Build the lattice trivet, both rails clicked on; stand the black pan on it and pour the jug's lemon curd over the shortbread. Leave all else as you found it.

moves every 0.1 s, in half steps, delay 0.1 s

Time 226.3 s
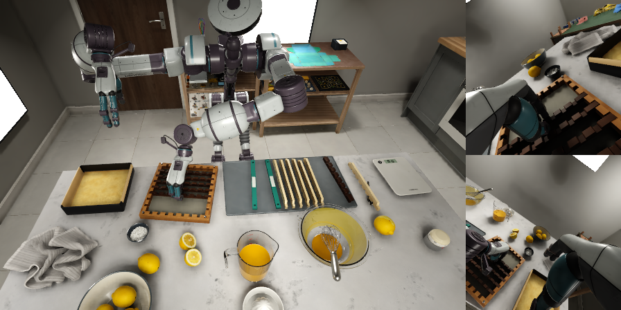C544 R394638450500600500510500401119t521486652i530630654m506630655e330647550 L442720418498600491513509599007t521455653i529427654m506428654e556634472

Lt500501500m500499500
Li500499500m500499500
Lt500503500i500498500m500498500
hold
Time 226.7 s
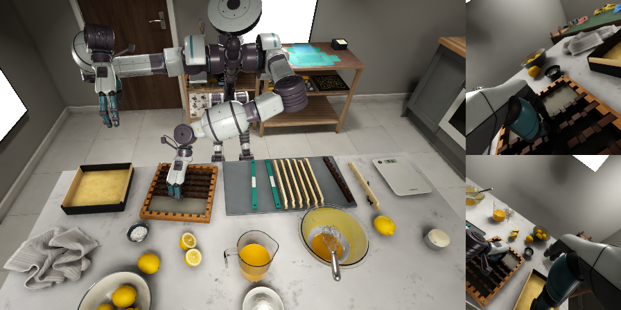C544 R394638450500600500510500401119t521486652i530630654m506630655e330647550 L442720418498600491513509599009t521455653i530426654m506427654e556634472

Lt500504500
Li500501500
L499498502t500505501i500502500
L499490502e499488502
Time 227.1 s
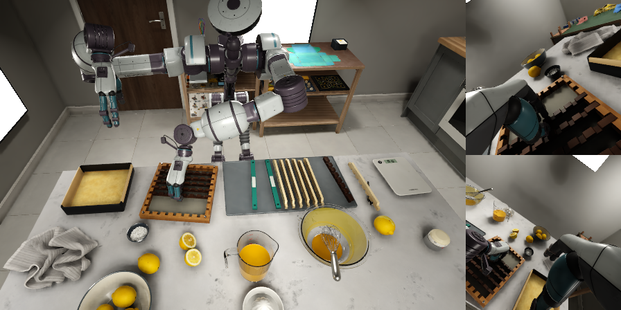C544 R394638450500600500510500401119t521486652i530630654m506630655e330647550 L442720418498600491513509599011t521456652i530425654m506425654e556634472

L500478500e501480503
L503458502500498500500e507474504
L511448501500496500500i500499500e515468506
L528454504500492500500t501500500e519466506
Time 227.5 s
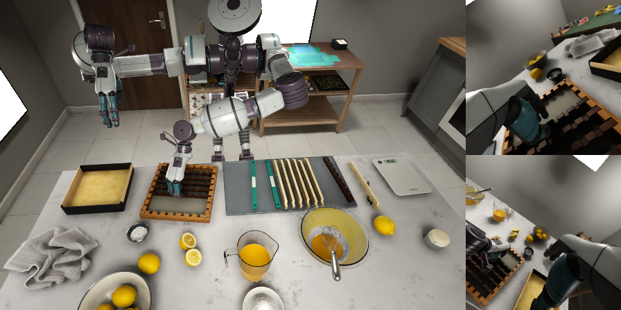C544 R394639450500600500510500401119t521486652i530630654m506630655e331647550 L442714418498600491512509599014t521460653i529426654m506425654e556630472

L547470506500486500500m500499500
L571490512501480498500i500499500
L590492511500474500500e557486509
L604500515500468500500e562484512
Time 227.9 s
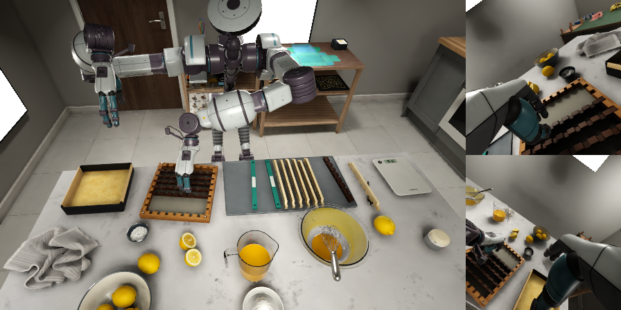C544 R394638450500600500510500401119t521486652i530630654m506630655e330647550 L454708420499600491501509600015t522460653i530425654m506424654e563625474

L609500518501466498500e566486514
L610502520502466497500e563490515
L611502519501468498500e565488518
L610502516501468498500e563492519
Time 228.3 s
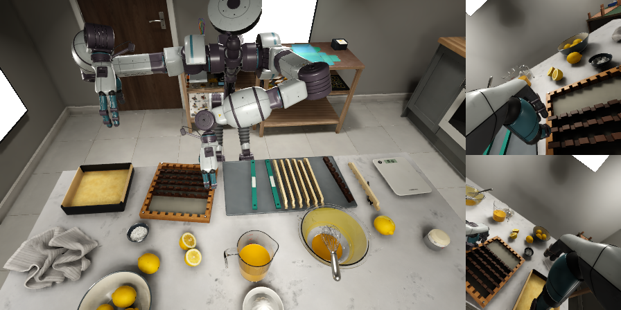C544 R394638450500600500510500401119t521486652i530630654m506630655e330646550 L477708424501600490477510597015t522460653i530425654m506424654e578622477

L610502516503466499500e566496521
L610498516501466498500e561494523
L611500519502466497500e564496525
L611502519502466497500e565496527
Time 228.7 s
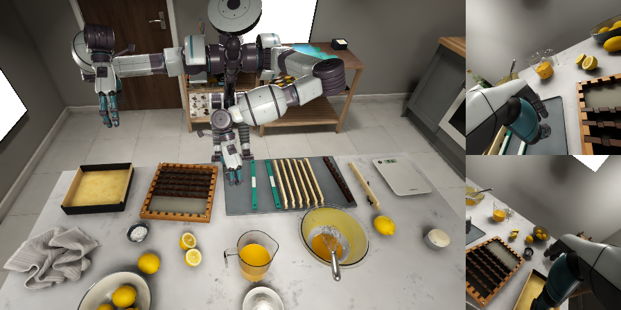C544 R394639450500600500510500401119t521486652i530630654m506630655e330647550 L501708427503600491455509589015t522460653i530425654m506424654e592621481

L610500516501466498500e564500529
L611504519503466499500e565504532
L610500516501466498500e561496534
L612502517502466497500e558498535
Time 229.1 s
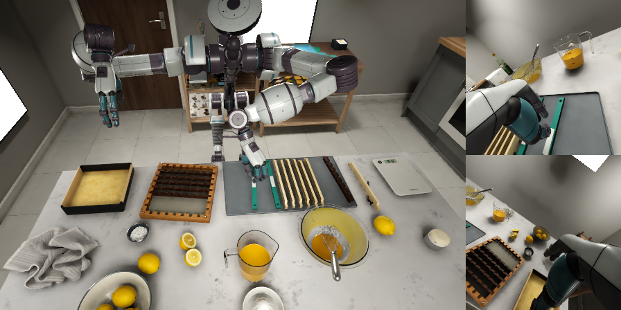C544 R394638450500600500510500401119t521486652i530630654m506630655e330647550 L524708431505600492434509575015t522460653i530425654m506424654e607621488

L609500518502468497500e564506538
L609500518501468498500e562504541
Re499498502 L610502516501466498500e561504543
L612502517501466498500e560508545
